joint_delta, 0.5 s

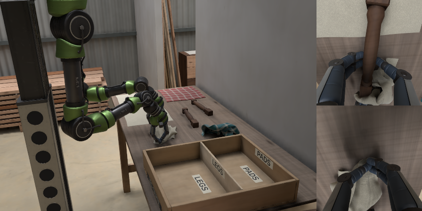R joints -29 -11 111 -21 -65 -146, 423 -75 16, 0 0 -100, -100 4 0, 0, tips 0 -3 145, 12 3 146, -12 5 146. L joints -17 -9 110 -5 -62 -172, 456 115 26, 0 0 -100, 99 -17 0, 24, tips 0 21 145, 12 -19 147, -12 -20 147. Torso joints 704. Base. Camera 100 -1339 685, 23 91 -35, 96 -26 -4

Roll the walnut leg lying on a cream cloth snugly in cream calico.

R501499495500504500500t500503499i500497499m500498499 L513499503499497502485t500483494i500514495m500515495 B500500500
